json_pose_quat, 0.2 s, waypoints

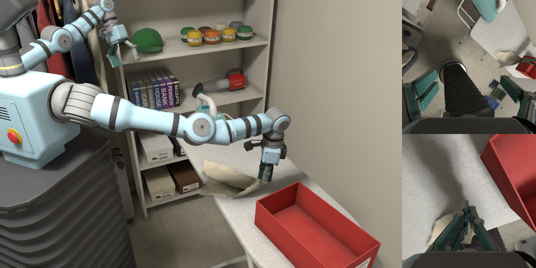R 329 -628 964, 3 8 -100, -96 -26 -5, 2. L 520 17 1235, -8 -34 -94, -12 -93 35, 120. Camera -481 -766 1624, 78 36 -52, 40 -92 -3
{"right": {"position": [0.329, -0.628, 0.964], "rotation": [0.040, -0.794, 0.606, 0.014], "gripper": 0.002}, "left": {"position": [0.520, 0.017, 1.235], "rotation": [0.177, 0.981, -0.067, -0.030], "gripper": 0.120}}

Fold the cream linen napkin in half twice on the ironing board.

{"right": {"position": [0.345, -0.633, 0.959], "rotation": [0.028, -0.813, 0.581, -0.024]}, "left": {"rotation": [0.174, 0.982, -0.067, -0.028]}}
